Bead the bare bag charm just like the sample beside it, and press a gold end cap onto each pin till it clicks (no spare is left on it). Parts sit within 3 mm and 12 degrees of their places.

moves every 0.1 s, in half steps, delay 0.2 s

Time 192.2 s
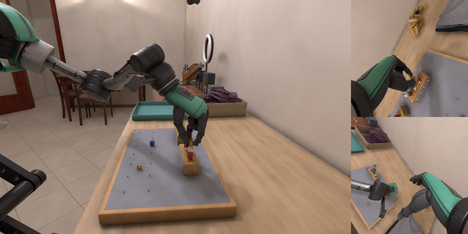C519 R492470338500600500586500550096t515488623i521606624m504606625r487607622l472604602e435469266 L508549351506599516407500536004t515467625i516442626m507455563r490457556l478458551e428524414

L500488503487500504500t500502500i500497500
L500486503484500506500i500497500m500500501
L501486504484500506500i499497500m500502504r500500503l500500503
L501488504486500505500m500501507r500501504l500501504
L500492503490500504500m500500505r500502507l501502506
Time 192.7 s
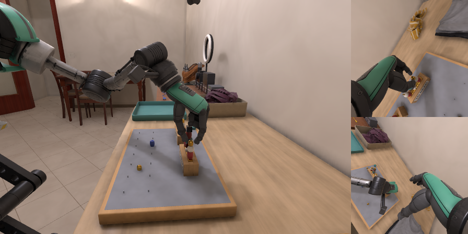C519 R492470338500600500586500550096t515488623i521606624m504606625r487607622l472604602e435469266 L508547351502600506407500536008t515469625i516438626m507456563r490457556l478458551e428524415

L500494500m500500503l501501503
Lm499500502r500500503
L500498500m499500502r500500502l500500502
Lm500500502
Lm500500502
Lm500500502r500501501
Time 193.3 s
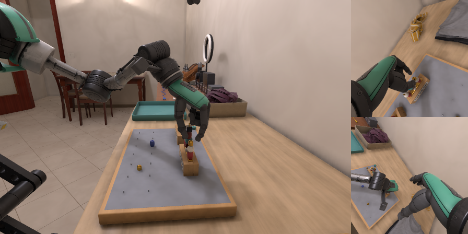C519 R492470338500600500586500550096t515488623i521606624m504606625r487607622l472604602e435469266 L508545351500600500407500536008t515469624i515436626m506457572r490459565l478460559e427525416

Lt500497500i500504500m500499503r500501501l501501501
Lt500495500i501506500
L497498500t500495500i501506500
Lt500495500i501506500
L500498500t500495500i500506500
Lt500495500i501506499
